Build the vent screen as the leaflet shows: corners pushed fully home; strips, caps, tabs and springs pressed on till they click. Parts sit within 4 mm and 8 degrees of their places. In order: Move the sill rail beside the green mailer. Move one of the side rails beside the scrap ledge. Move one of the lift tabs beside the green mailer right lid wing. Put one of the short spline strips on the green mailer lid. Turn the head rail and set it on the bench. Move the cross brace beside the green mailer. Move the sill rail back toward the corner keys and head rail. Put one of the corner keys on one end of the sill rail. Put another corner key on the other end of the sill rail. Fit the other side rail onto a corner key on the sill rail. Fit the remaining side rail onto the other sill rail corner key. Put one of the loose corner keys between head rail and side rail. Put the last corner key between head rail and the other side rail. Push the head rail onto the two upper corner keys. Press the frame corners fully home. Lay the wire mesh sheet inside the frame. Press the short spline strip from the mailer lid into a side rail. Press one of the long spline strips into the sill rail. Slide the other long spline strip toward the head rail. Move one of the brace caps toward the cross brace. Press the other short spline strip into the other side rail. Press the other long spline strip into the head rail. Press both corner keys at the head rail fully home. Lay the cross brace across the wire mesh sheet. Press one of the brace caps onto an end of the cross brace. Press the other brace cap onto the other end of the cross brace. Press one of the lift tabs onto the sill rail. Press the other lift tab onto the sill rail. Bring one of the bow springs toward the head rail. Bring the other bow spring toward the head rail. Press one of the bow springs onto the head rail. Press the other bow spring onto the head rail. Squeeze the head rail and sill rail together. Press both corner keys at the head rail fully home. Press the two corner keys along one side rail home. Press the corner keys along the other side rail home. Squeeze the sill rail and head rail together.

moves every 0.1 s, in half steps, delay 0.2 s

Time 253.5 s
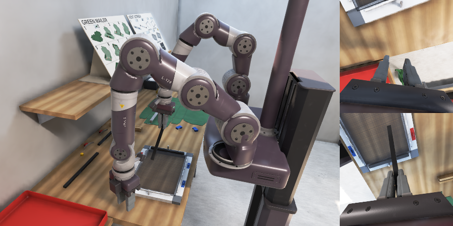C525 R494633486490600499408491537012e536517484 L469651389500600500575500434035e484527389

R420502491498502546500
R430500493499502542500
R454498496500502530500
R469496495499502522500
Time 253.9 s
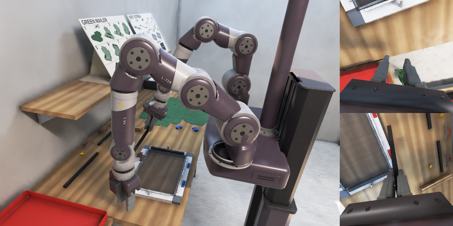C525 R477634483461592499415465540012e539525483 L469652389500600500575500434035e484527389

R472498497500500517500
R473498503501502516500
R475500497498502516500e500518497
R490508473489496519500e460488497 Le502498501
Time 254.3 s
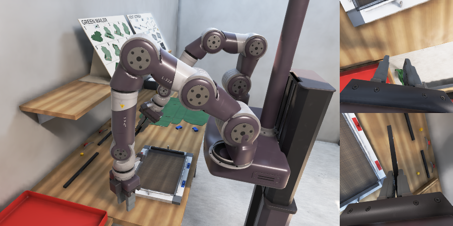C525 R469634482448585499422453540012e544532482 L469651389500600500575500434035e484527389

R514516448478488516500e447480498 Le501500498
R555524429470482500500
R589530429471480486500
R609530429468478479500
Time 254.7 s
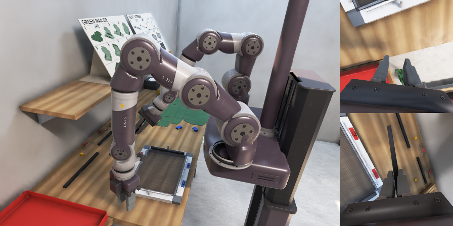C525 R471637474440579487424450542012e537530482 L469652389500600500575500434035e484527389

R613530432468478476500
R613530432469478475500
R612530433471476476500
R612528433469476477500
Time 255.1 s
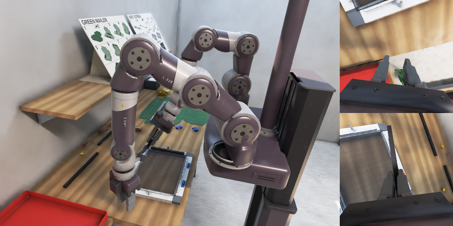C525 R490643461454582465414469539012e533528482 L469651389500600500575500434035e484527389

R612528433469478477500
R601532440474480478500
R583540452479484482500
R550546472486490489500
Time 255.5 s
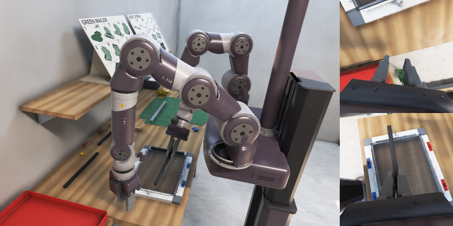C525 R512649447475578443405491529012e527536480 L469651389500600500575500434035e484527389

R523546489
R507530500
hold
hold
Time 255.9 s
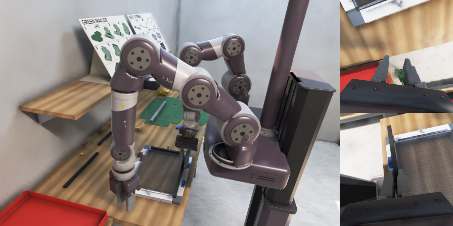C525 R521658442484574435403500524012e522547479 L469652389500600500575500434035e484527389

R503500502500500500500
R502500501
hold
hold
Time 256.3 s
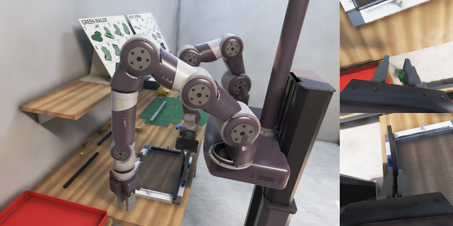C525 R521658442484574435403500524012e522547480 L469651388500600500575500434035e484527389

hold
R504502501
R506508499
R504510498
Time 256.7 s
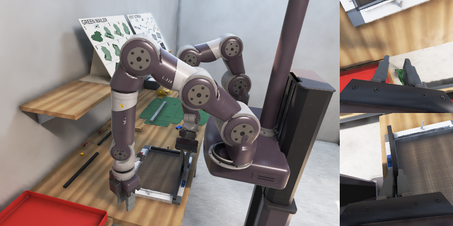C525 R521658442484574435403500524012e522547480 L469651389500600500575500434035e484527389

R503508500
R502506501
R502506501
R502506501
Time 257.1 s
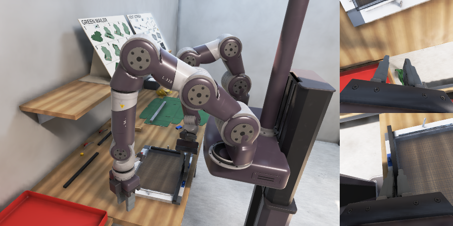C525 R521660442484574435403500524012e521549479 L469652389500600500575500434035e484527389

R502508501
R502512501500500500500
R502516501
R502520501503500500500
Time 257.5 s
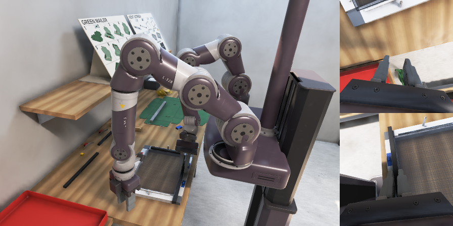C525 R521661442484574435403500524012e521550480 L469651388499600500575500434035e484527389

R502524501
R502526501
hold
hold
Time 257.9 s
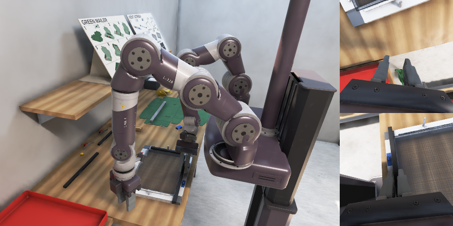C525 R521661442483573434403499524012e520551480 L469651388499600500575500434035e484527389

R502516501
R503510500503500500500
R503504500500500500500
R503498500
R502494501501500498500
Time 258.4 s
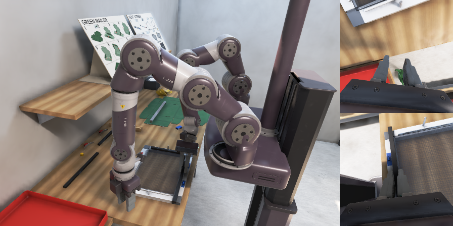C525 R521661442483573434403499524012e520551480 L469652388500600500575500434035e484527389

R502488501
R503484500503500500500
R503484500
R503490500
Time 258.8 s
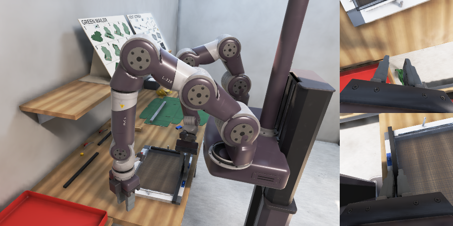C525 R521660442484574435403500524012e521548479 L469651389500600500575500434035e485526389

R502496501
hold
hold
hold
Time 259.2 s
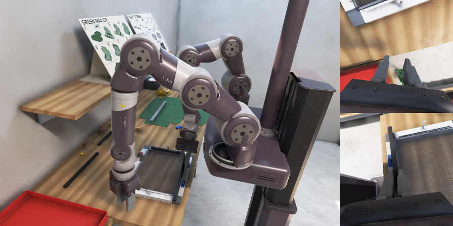C525 R521658442484574435403500524012e521547479 L469651389500600500575500434035e484527389

hold
hold
R503500500
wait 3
R502502501
R502506504498502499500
R502508504
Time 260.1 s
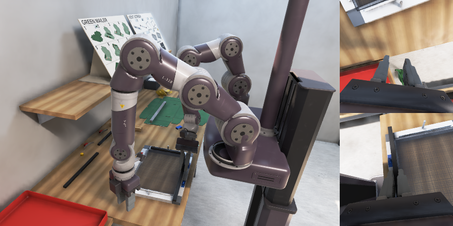C525 R521659441484574435403500524012e521547479 L469651389500600500575500434035e484527389

R502506501
R503506500
R503506500
R502508501
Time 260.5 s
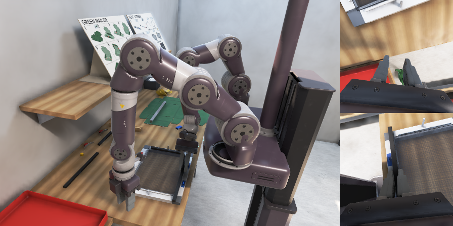C525 R521660442484574435403500525012e520549479 L469651389500600500575500434035e484527389

R502510501502500501500
R502512501
R502514501
R502518501
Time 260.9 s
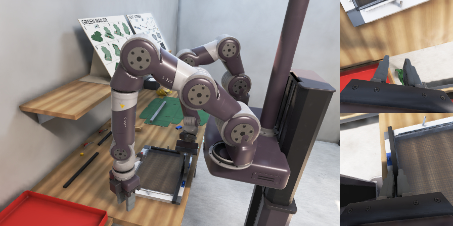C525 R521661442483574434403500524012e520551480 L469651389500600500575500434035e484527389

R502522501
R502522501504500498500
hold
hold
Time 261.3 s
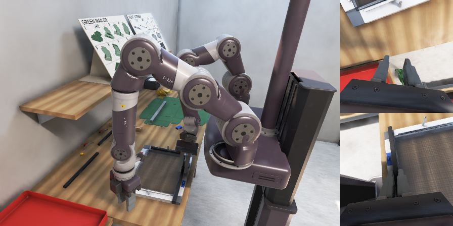C525 R521661442483573434403499524012e520551480 L469651388499600500575500434035e484527389

R502516501504500498500
R503510500503500500500
R503504500500500500500
R503500500
R502494501
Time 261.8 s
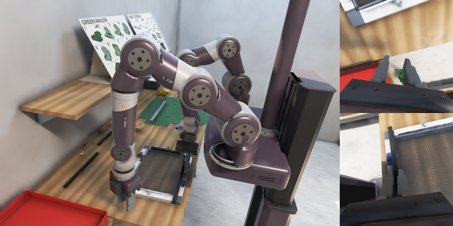C525 R521661442483573434403499524012e520551480 L469652388500600500575500434035e484527389

R502490501503500500500
R504484501
R503484500
R503488500
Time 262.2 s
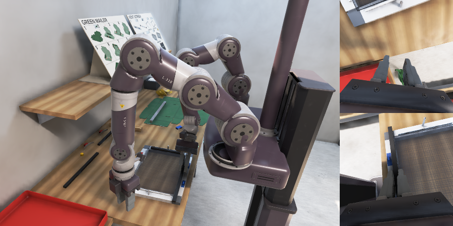C525 R521660442483574435403500524012e521549480 L469651389500600500575500434035e485526389

hold
R502498501
hold
R502500501
R501504498
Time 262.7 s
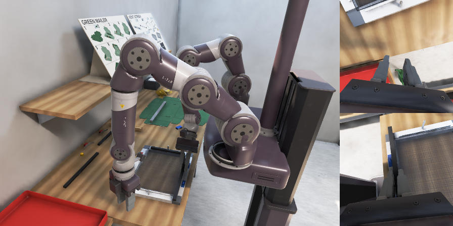C525 R521658442484574435403500524012e521547480 L469651389500600500575500434035e484527389

R500506497
R500508497
R500506500
R502506501
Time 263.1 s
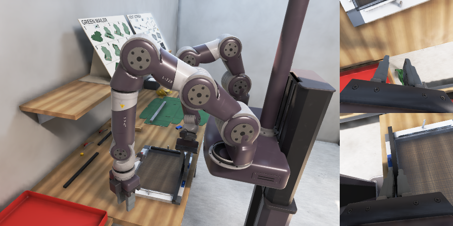C525 R521660441484574435403500524012e520548479 L469651389500600500575500434035e484527389

R502506501
R503508500
R502510501501502498500
R502512501
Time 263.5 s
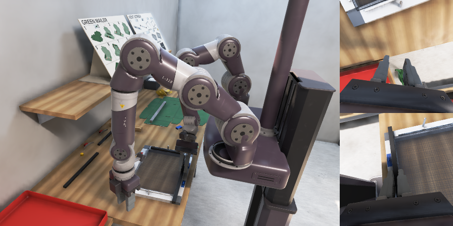C525 R521661441484574435403500524012e520550479 L469651389500600500575500434035e484527389

R503514502e502508497
R502518501504500501500e505512494 Le501502498
R502522501e500516493
R502522501504500498500e496518492
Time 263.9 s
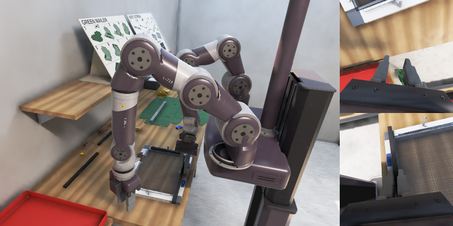C525 R521662441483574434403499524012e520551479 L469651388499600500575500434035e485527389

Re496516492
hold
hold
R502516501
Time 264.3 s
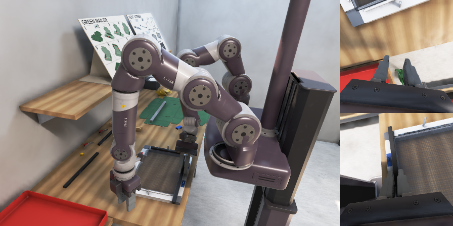C525 R521662441483573434403500524012e520551480 L469651388499600500575500434035e485527389

R502510501503500500500
R502504501
R502500501500500500500
R502494501
R503488502503500500500
R504484501
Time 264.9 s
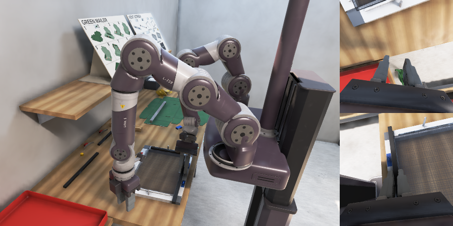C525 R521662441483573434403500524012e520551479 L469652388500600500575500434035e485527389

R503484500
hold
R502496501
hold
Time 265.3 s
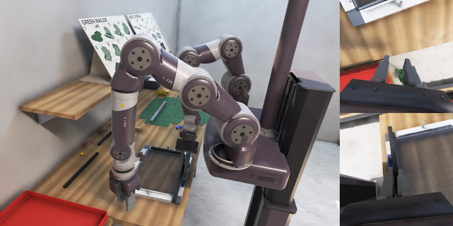C525 R521659441484574435403500524012e521547479 L469651388500600500575500434035e485527389

hold
R500502503
R499506504
R499508504
R500506503
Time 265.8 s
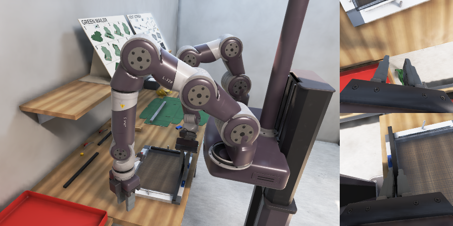C525 R521659442484574435403500524012e521548479 L469651389500600500575500434035e485527389

R503506500
R503508500
R503510500
R502510501501502498500
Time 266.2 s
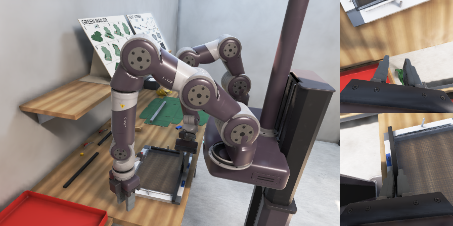C525 R521661442484574435403500524012e520550480 L469651389500600500575500434035e485527389

R502510501
R502512501503502500500
R502518501
R502520501
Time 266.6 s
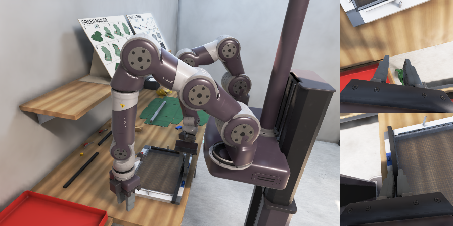C525 R521662442484574435403500524012e520551480 L469651388500600500575500434035e485527389

R502522501
hold
hold
R502516501
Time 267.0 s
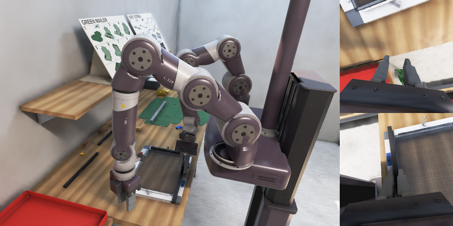C525 R521662442483573434403500524012e520551480 L469651388499600500575500434035e484527389

R502510501503500500500
R502504501
R502500501500500500500
R502494501501500498500
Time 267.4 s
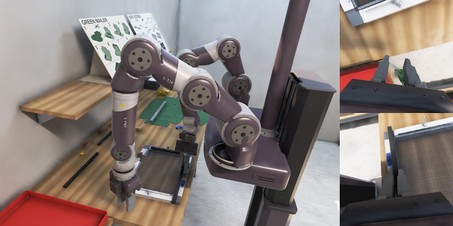C525 R521662442483573434403500524012e520551480 L469652388500600500575500434035e485527389

R502488501503502500500
R502484501
R503484500500500500500
R503488500
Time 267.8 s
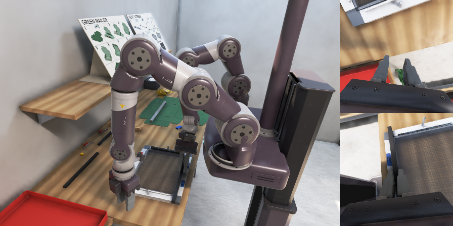C525 R521660442483574435403500525012e521548479 L469651389500600500575500434035e485527389

hold
hold
R502500501
hold
R504504501
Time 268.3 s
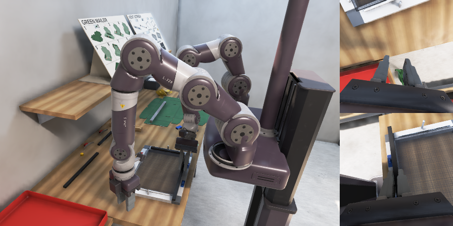C525 R521658442484574435403500525012e521547479 L469651389500600500575500434035e485527389

R504506501
R504508501
R502506501
R502506501
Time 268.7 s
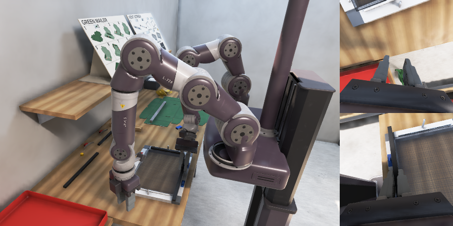C525 R521660442484574435403500524012e520548479 L469651389500600500575500434035e485527389

R502508501
R502510501e504510501 Le498500499
R502510501
R502510501503500500500
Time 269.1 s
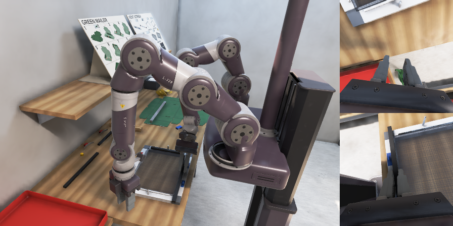C525 R521661442484574435403500524012e520550480 L469651389500600500575500434035e485527389

R503512502
R502518501
R502520501
R502522501
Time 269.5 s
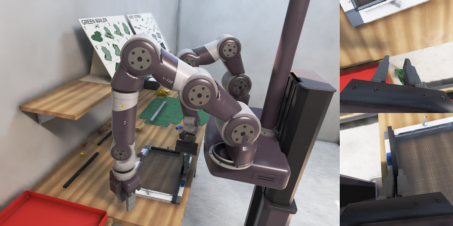C525 R521662442483574434403500524012e520551480 L469651388499600500575500434035e484527389

hold
hold
R502516501
R502510501503500500500
R502504501
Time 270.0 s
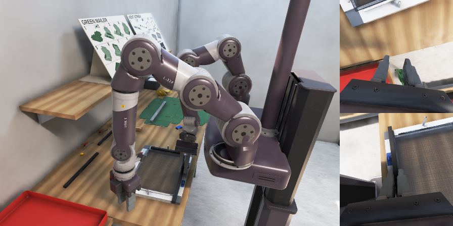C525 R521662442483573434403500524012e520551480 L469652388499600500575500434035e484527389

R502500501500500500500
R502494501501500498500
R503488502503500500500
R504484501503500500500
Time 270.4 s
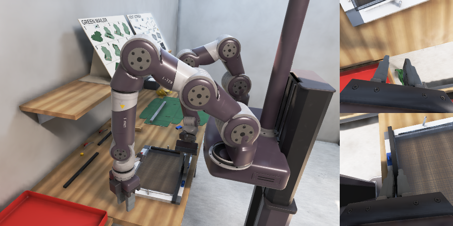C525 R521661442484574434403500524012e520550480 L469652389500600500575500434035e485527389

R506484499
R503488500
hold
hold
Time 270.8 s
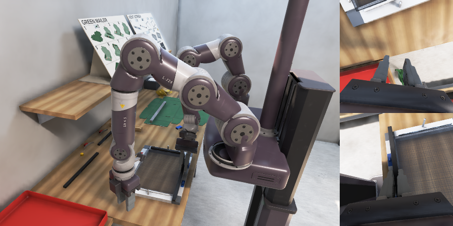C525 R521659442484575435403500524012e521547480 L469651388500600500575500434035e485527389

hold
R504500508 Le490500500
R507500518
R507502528
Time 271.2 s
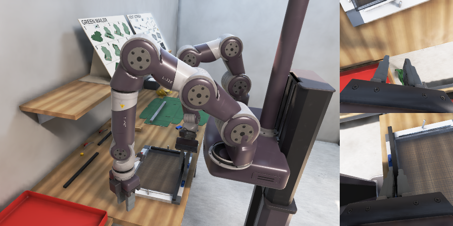C525 R521658442484574435403500524012e521547480 L469651389500600500575500434035e484526389

R509504534
R508502536
R509504534
R509504529
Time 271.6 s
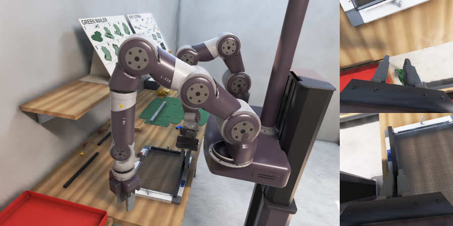C525 R522659448484574435403500524012e520548488 L469652389500600500575500434035e483526389

R508502523
R506502512
R502504504
R500506500
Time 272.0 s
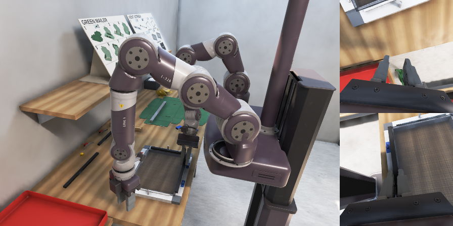C525 R524660453484574435403500524012e521549494 L469651389500600500575500434035e483526389

R501508498
R502510501
R502510501503500500500
R502510501507500498500
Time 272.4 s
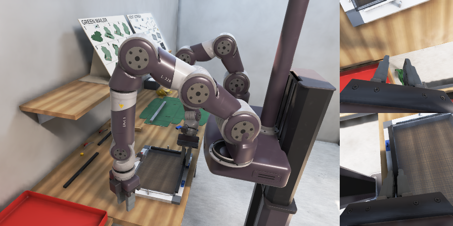C525 R524661453484574434403500524012e520551495 L469651389500600500575500434035e483526389

R503508500508500499500
R503512500508500499500
R503514500510500497500
hold
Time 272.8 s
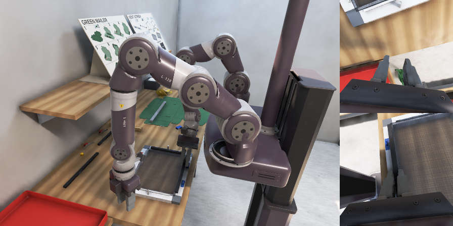C525 R524662453484575436403500524012e520550493 L469651389499600500575500434035e483526389

R503514500
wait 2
R503516500
R503518500507500498500
R503520500
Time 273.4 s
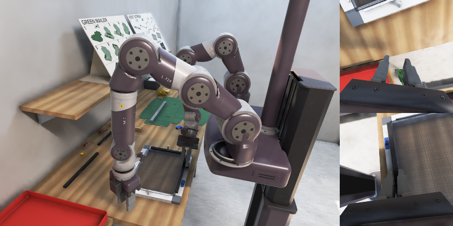C525 R524662453484577438403500524012e520550492 L469651388499600500575500434035e483526389

R503522500
R503522500505500496500
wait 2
R503516500
R503510500503500500500
R503504500
